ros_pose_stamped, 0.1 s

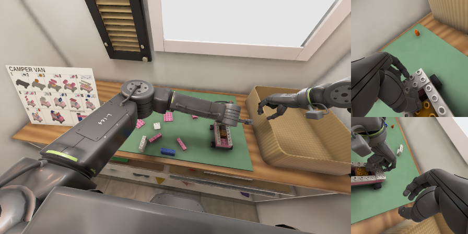R 473 -298 183, 0 0 -100, 76 65 0, 20, tips 13 22 104, 20 55 105, 5 55 105, -8 34 55, -18 33 50. L 493 -167 67, -1 -16 -99, -100 0 1, 17, tips 14 -19 91, 14 -58 92, 5 -38 53, -8 -35 48, -18 -35 43. Base. Head 8 51. Camera 128 9 539, 62 9 -78, 15 -99 0
right_pose: {position: {x: 0.4733, y: -0.2975, z: 0.1826}, orientation: {x: 0.420, y: 0.908, z: -0.001, w: 0.001}}
right_gripper: {position: 0.0199}
right_thumb: {thumb_x: 0.0129, thumb_y: 0.0225, thumb_z: 0.1043}
right_index: {index_x: 0.0199, index_y: 0.0548, index_z: 0.1051}
right_middle: {middle_x: 0.0055, middle_y: 0.0551, middle_z: 0.1049}
right_ring: {ring_x: -0.0084, ring_y: 0.0341, ring_z: 0.0551}
right_little: {little_x: -0.0176, little_y: 0.0328, little_z: 0.0496}
left_pose: {position: {x: 0.4933, y: -0.1674, z: 0.0666}, orientation: {x: 0.706, y: -0.703, z: 0.055, w: 0.062}}
left_gripper: {position: 0.0166}
left_thumb: {thumb_x: 0.0142, thumb_y: -0.0188, thumb_z: 0.0909}
left_index: {index_x: 0.0142, index_y: -0.0581, index_z: 0.0916}
left_middle: {middle_x: 0.0054, middle_y: -0.0379, middle_z: 0.0529}
left_ring: {ring_x: -0.0084, ring_y: -0.0350, ring_z: 0.0476}
left_little: {little_x: -0.0180, little_y: -0.0345, little_z: 0.0431}
base: {forward: 0.0000, left: 0.0000, turn_left: 0.000}
head: {pan: 0.148, tilt: 0.895}

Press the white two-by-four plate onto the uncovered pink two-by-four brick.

right_pose: {position: {x: 0.4734, y: -0.2976, z: 0.1826}, orientation: {x: 0.420, y: 0.908, z: -0.001, w: 0.001}}
right_gripper: {position: 0.0200}
right_thumb: {thumb_x: 0.0129, thumb_y: 0.0232, thumb_z: 0.1045}
right_index: {index_x: 0.0199, index_y: 0.0557, index_z: 0.1053}
right_middle: {middle_x: 0.0055, middle_y: 0.0560, middle_z: 0.1051}
right_ring: {ring_x: -0.0085, ring_y: 0.0344, ring_z: 0.0554}
right_little: {little_x: -0.0172, little_y: 0.0328, little_z: 0.0499}
left_pose: {position: {x: 0.4932, y: -0.1674, z: 0.0628}, orientation: {x: 0.706, y: -0.704, z: 0.054, w: 0.063}}
left_gripper: {position: 0.0014}
left_thumb: {thumb_x: 0.0162, thumb_y: -0.0448, thumb_z: 0.0769}
left_index: {index_x: 0.0192, index_y: -0.0331, index_z: 0.0756}
left_middle: {middle_x: 0.0054, middle_y: -0.0374, middle_z: 0.0534}
left_ring: {ring_x: -0.0085, ring_y: -0.0351, ring_z: 0.0476}
left_little: {little_x: -0.0179, little_y: -0.0345, little_z: 0.0440}
head: {pan: 0.146, tilt: 0.895}
